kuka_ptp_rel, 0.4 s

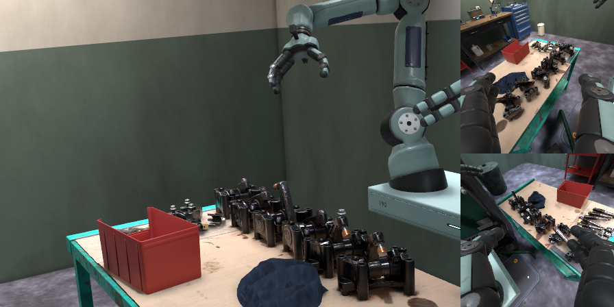R joints 22 -24 -2 116 11 84 -7, 402 -276 396, 49 63 -60, 66 -72 -21, 127, tips 0 -76 177, 15 73 179, -15 73 179. L joints 13 -22 -14 125 23 73 -34, 421 282 355, 57 -67 -47, -78 -62 -5, 152, tips 0 92 177, 15 -91 178, -15 -91 178. Torso joints 399. Camera 1452 1361 578, -43 -88 -20, -89 46 -8

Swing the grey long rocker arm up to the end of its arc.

R: PTP_REL {A1 -3.57, A2 10.58, A3 1.84, A4 1.81, A5 1.02, A6 -0.50, A7 -3.76}
R: GRIP(101.8)
R: SET_thumb({thumb_x 0.0, thumb_y 8.9, thumb_z -0.5})
R: SET_index({index_x 0.0, index_y -12.9, index_z -0.6})
R: SET_middle({middle_x 0.0, middle_y -12.9, middle_z -0.6})
